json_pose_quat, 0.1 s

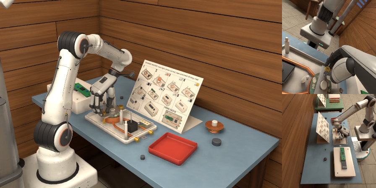R 438 176 77, 0 -1 -100, -99 13 0, 20, tips 21 47 177, 34 88 178, 9 88 178, -14 57 94, -30 56 85. Base. Camera -384 -929 787, 64 65 -41, 72 -70 2
{"arm": {"position": [0.438, 0.176, 0.077], "rotation": [0.005, 0.658, -0.753, 0.002], "gripper": 0.020, "thumb": [0.021, 0.047, 0.177], "index": [0.034, 0.088, 0.178], "middle": [0.009, 0.088, 0.178], "ring": [-0.014, 0.057, 0.094], "little": [-0.030, 0.056, 0.085]}, "base": [0.000, 0.000, 0.000]}

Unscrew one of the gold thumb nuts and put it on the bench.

{"arm": {"position": [0.439, 0.176, 0.078], "rotation": [0.002, 0.681, -0.732, 0.000], "gripper": 0.015, "thumb": [0.021, 0.052, 0.177], "index": [0.034, 0.084, 0.179], "middle": [0.009, 0.090, 0.178], "ring": [-0.015, 0.057, 0.094]}}
